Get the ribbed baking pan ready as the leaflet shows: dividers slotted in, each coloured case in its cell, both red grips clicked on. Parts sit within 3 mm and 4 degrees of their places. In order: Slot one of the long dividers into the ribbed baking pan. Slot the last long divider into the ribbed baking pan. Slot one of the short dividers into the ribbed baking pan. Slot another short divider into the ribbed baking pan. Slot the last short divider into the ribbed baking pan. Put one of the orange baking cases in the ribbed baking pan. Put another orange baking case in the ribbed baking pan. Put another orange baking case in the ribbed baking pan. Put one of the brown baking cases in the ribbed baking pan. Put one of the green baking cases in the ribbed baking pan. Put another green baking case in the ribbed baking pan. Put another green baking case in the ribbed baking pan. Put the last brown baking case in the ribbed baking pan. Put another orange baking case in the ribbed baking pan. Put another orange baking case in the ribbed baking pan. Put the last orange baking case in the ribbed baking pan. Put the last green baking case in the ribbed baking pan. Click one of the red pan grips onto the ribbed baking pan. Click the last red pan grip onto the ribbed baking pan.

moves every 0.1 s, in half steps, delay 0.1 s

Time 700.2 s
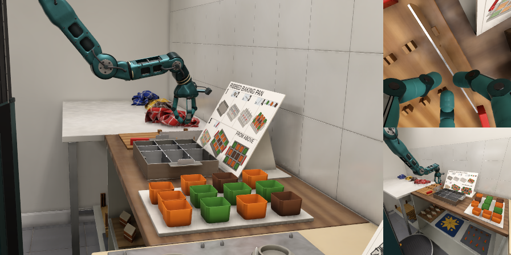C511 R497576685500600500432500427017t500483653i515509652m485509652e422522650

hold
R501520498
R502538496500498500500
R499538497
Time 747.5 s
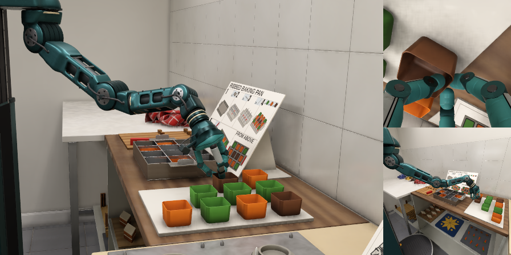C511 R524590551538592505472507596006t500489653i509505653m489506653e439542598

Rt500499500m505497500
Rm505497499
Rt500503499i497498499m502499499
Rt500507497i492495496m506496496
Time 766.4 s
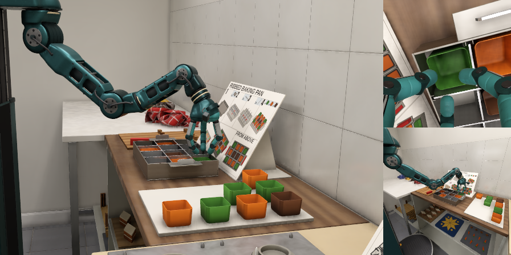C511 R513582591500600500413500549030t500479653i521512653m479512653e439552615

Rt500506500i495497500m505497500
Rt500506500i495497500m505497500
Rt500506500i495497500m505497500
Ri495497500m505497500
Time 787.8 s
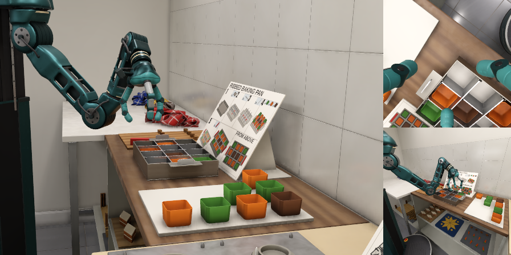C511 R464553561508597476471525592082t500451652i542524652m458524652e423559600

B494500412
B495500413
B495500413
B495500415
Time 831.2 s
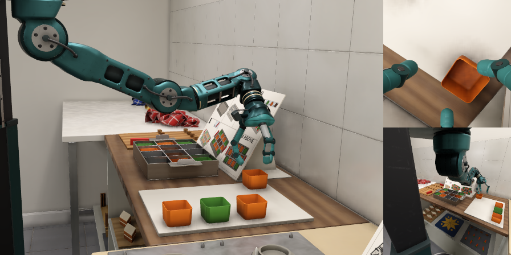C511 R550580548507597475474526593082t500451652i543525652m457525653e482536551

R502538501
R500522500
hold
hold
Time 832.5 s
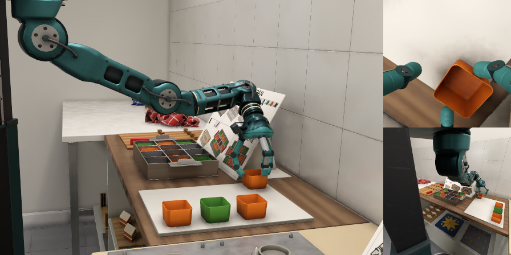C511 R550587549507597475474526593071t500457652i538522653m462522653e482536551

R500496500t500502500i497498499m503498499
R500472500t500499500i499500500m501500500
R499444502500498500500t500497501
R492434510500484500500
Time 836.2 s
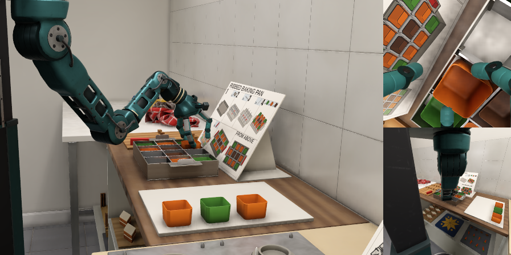C511 R507583627530595509409531473068t500458653i537521652m463521652e442562567

hold
Rt500497500i501500500m501500500
Rt500493500i505503500m496502500
Ri506503500m495503500
Ri505503500m494503500
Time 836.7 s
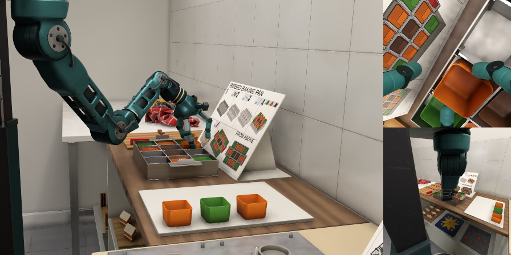C511 R507583627530595509409531473074t500453653i539523652m462522652e442562567

Ri502501500
Rm498501500
hold
R500498500
R500496500
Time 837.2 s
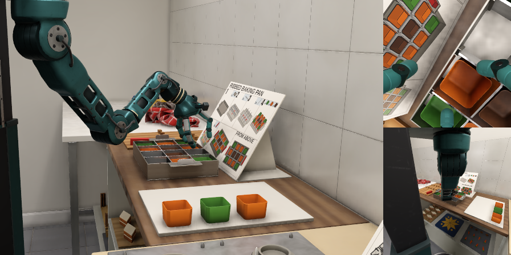C511 R507583627530595509409531473082t500451653i542525652m457525652e442562567

R500494500
R500488496
R499478482500504500500
R497468462500512500500
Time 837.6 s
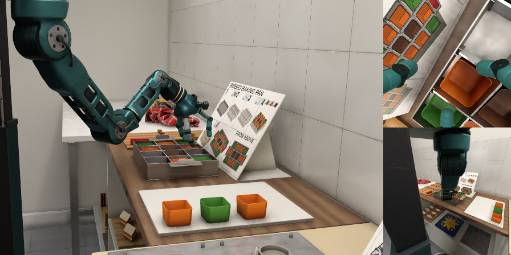C511 R507581626530595509409531473082t500451653i542525652m457525652e443562567

R495472424500524500500
R493482393499534502500
R492494373499540502500
R492498369499542502500
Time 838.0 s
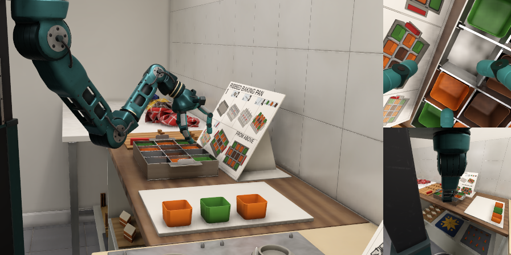C511 R506576609530595504405531490082t500451653i542525652m457525652e442567561

R493500367499542502500
R493500367499542502500
R493502367499542502500
R492502369498544504500
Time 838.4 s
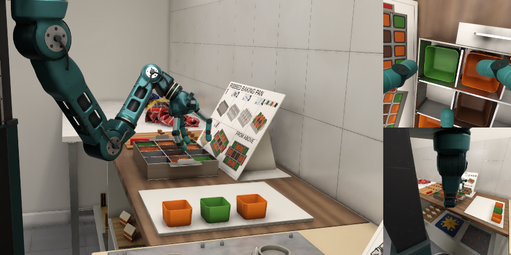C511 R504576582529595496406530518082t500451653i542525652m457525652e440573550

R492500369498544504500
R493500367497542501500
R493500367497542501500
R493500367499542502500
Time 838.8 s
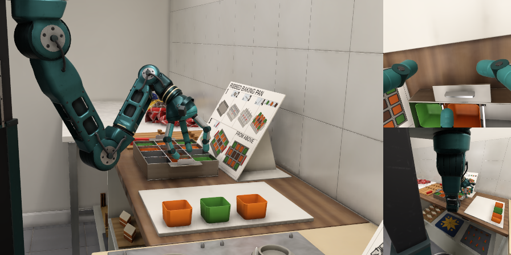C511 R502576555526596487416529545082t500451653i542525652m457525652e440576541

R493500367499542502500
R494502365499542502500
R495500366499542502500
R493500367499542502500
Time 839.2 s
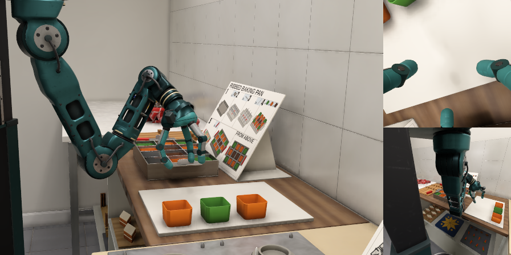C511 R500576531521596482430527566082t500451653i542525652m457525652e441578534

R493500367499542502500
R494502370499542502500
R495502372497542501500
R496504381498538499500
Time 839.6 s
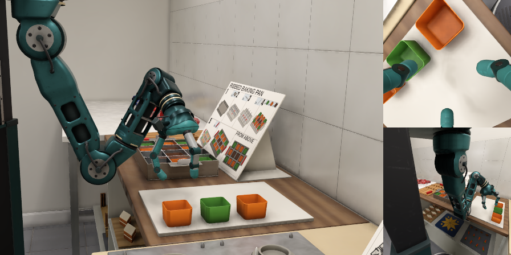C511 R498576500512597478455525586082t500451653i542525652m457525652e444578522

R496508405498530499500
R497510434500520500500
R499506465498510499500
R501502487498504499500
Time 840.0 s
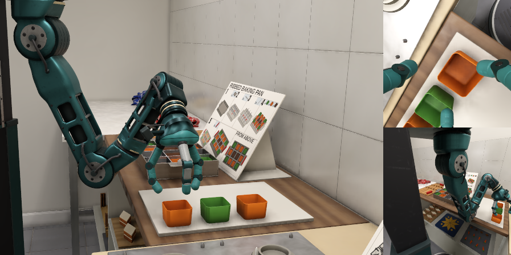C511 R497578482508597476472525593082t500451653i542525652m457525652e446577516

R500500500
hold
hold
hold
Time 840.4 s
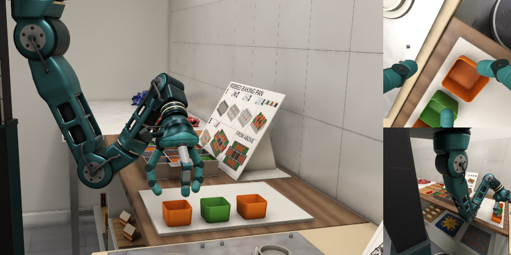C511 R497578482508597475473526593082t500451653i542525652m457525652e445577516

R500522500
R499542502
R499548502
R500538500
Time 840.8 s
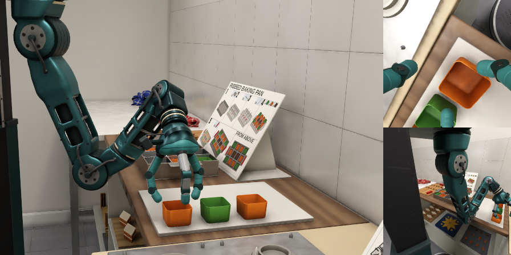C511 R497584482507597475473526593082t500451653i542525652m457525652e441579516

R500522500500500500500
hold
hold
hold
Rt500505500i496498500m504498500
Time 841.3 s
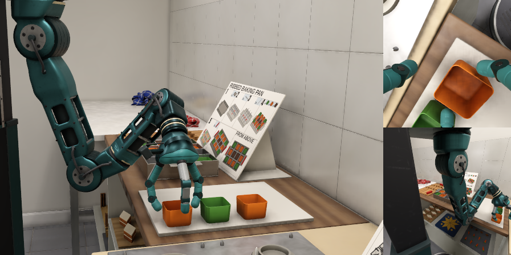C511 R497587482507597475473526593082t500451653i542525652m457525652e439580517

hold
Rt500505500i496498500m504497500
Rt500501500i499499500m501499500
Rt500505499i494496499m506496499
Rt500502500i498499500m502499500
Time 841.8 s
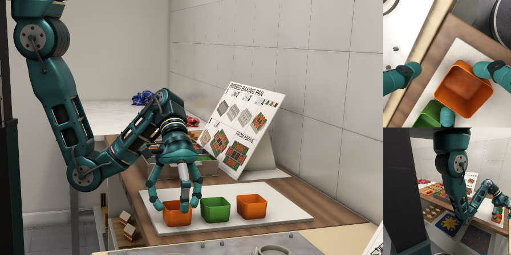C511 R497587482507597475473526593071t500457652i538522652m462522652e439580517

Rt500504499i495497499m505497499
Rt500499500i500500501m501500500
R500484500
R499454502
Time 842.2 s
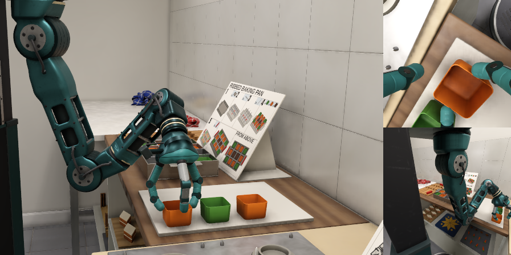C511 R497586482507597475473526593069t500458652i538522653m463521652e439579517

R504432528500488500500i499499500
R509430571500472500500
R511446609498458499500i498499499
R508468631498450499500
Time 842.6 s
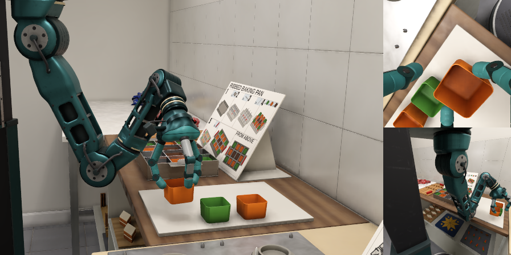C511 R499573495512596476458527587069t500458652i538522653m463521652e447577521

R502486640497446501500
R497496642500446500500i498499500
R491500640500446500500
R487502640501446498500
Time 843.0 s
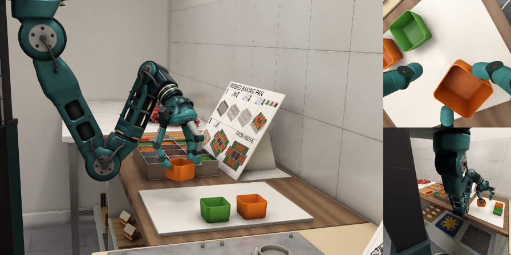C511 R499571524521596481428528564069t500458652i537521652m463522652e443577532

R482502640501446498500i498499500m502499500
R475502641501448498500
R470502639500448500500
R464502637502448501500
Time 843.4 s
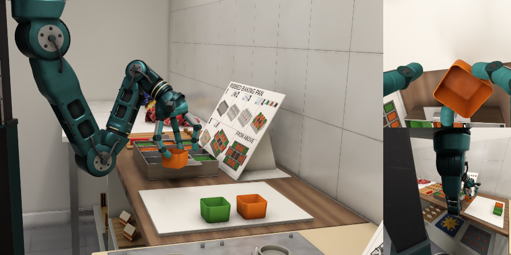C511 R495571549527596488412530537069t500458652i537521653m463522652e438577539

R461502635503446499500
R454502635503446499500m502499500
R450502631503448499500
R446506625503450499500
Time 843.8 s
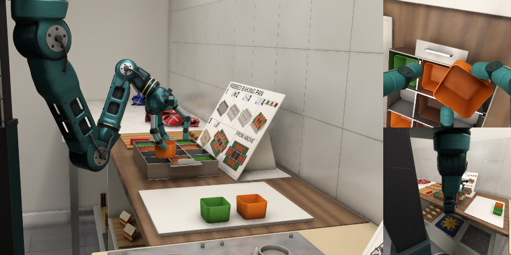C511 R485571580530595500405530498069t500458652i537521653m463521653e431576548

R449510607503456499500i498499500m503499500
R460512579502466501500
R475510548502478501500
R489506521
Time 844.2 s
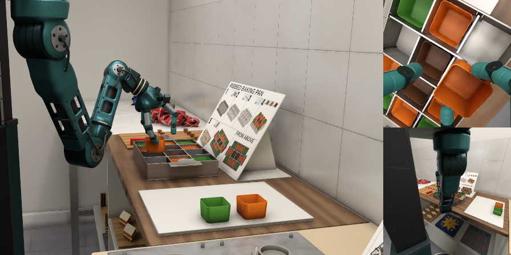C511 R477573598530595508408531475068t500458652i537521653m463521653e427576552

Ri497498499
hold
hold
hold
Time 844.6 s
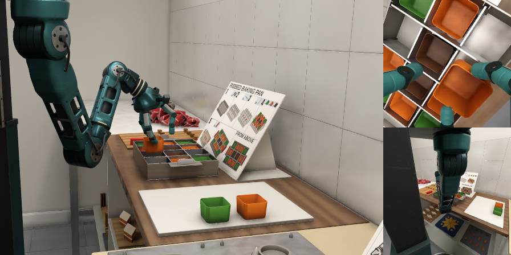C511 R477574598530595508408531474068t500458652i536521652m463521653e427576551

R502520501
R502540501500498500500m503498499
R501546498
R501536498
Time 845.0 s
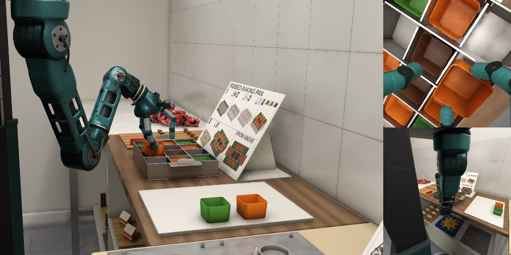C511 R477579599529595509409531473068t500458652i537521652m463521653e426577549

R500522500
hold
hold
hold
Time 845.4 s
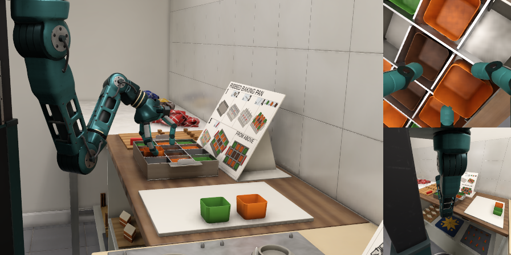C511 R477583599529595509409531473068t500458652i537521652m463521653e424579545

Rt500494500i503502500m497502499
Rt500493500i506503500m495503499
Ri506504500m494503499
Rm496502500
Ri502501500m498501501
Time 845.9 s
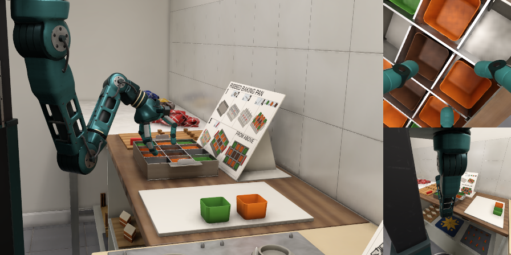C511 R477583598530595509409531473080t500451652i542524652m458524652e424579545

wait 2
R500498500
R500494500
R500492500
R506484492500504500500
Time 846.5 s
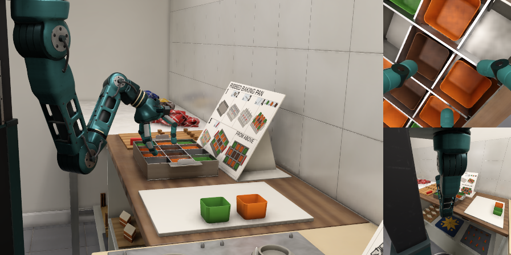C511 R477582599530595509409531473082t500451652i543525652m457525653e425578546

R515472476500510500500
R532468449500522500500
R552476418499536502500
R567488396499546502500
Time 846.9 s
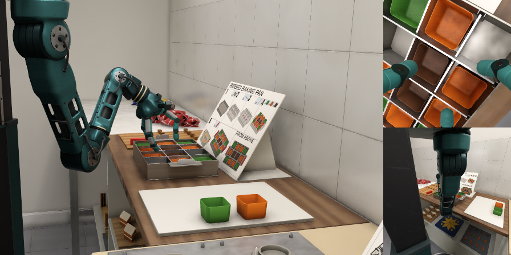C511 R481577591530595506406531483082t500451652i543525652m457525653e428577547

R573496388499550502500
R574500386499552502500
R574500386499552502500
R574500386499552502500
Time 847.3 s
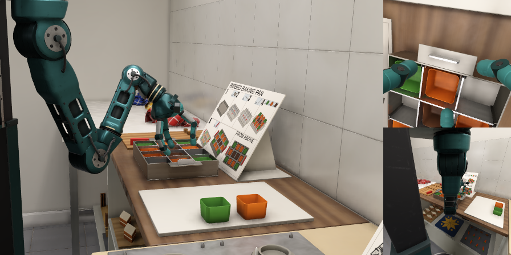C511 R496576568528596496406529517082t500451652i543525652m457525653e436577542

R574500386500552500500
R574500386498550499500
R575498384498550499500
R574498386499552502500
